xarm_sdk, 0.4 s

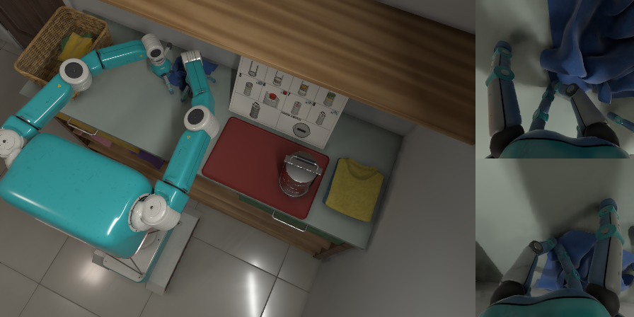R 610 -107 14, 1 -1 -100, 51 86 0, 0, tips 0 -5 125, 82 0 119, 0 7 124, -77 0 121. L 610 50 16, 4 -3 -100, 71 -70 5, 0, tips 0 3 124, 81 0 120, 0 -3 126, -82 0 119. Base. Camera -44 -583 1330, 31 14 -94, 40 -92 0
right.set_servo_cartesian([609.6, -107.5, 14.1, -179.8, 0.7, 149.6])
right.set_gripper_position(0)
right.move_thumb(0.0, -5.2, 124.7)
right.move_index(82.0, 0.0, 119.0)
right.move_middle(0.0, 6.6, 124.3)
right.move_ring(-77.1, 0.0, 121.3)
left.set_servo_cartesian([610.4, 50.3, 15.7, 177.3, -0.2, 45.3])
left.set_gripper_position(0)
left.move_thumb(0.0, 2.7, 123.8)
left.move_index(80.6, 0.0, 119.8)
left.move_middle(0.0, -3.4, 125.9)
left.move_ring(-82.0, 0.0, 119.4)
base.move(0.0, 0.0, 0.0)

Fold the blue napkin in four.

right.set_servo_cartesian([609.3, -108.1, 21.9, -179.7, 0.5, 149.6])
right.move_thumb(0.0, 25.8, 99.9)
right.move_index(77.3, 0.0, 120.9)
right.move_middle(0.0, -32.3, 87.1)
right.move_ring(-75.6, 0.0, 122.1)
left.set_servo_cartesian([610.2, 50.6, 21.3, 177.4, -0.1, 45.3])
left.set_gripper_position(1)
left.move_thumb(0.0, -26.0, 99.4)
left.move_index(76.9, 0.0, 121.4)
left.move_middle(0.0, 37.6, 86.9)
left.move_ring(-85.1, 0.0, 117.3)
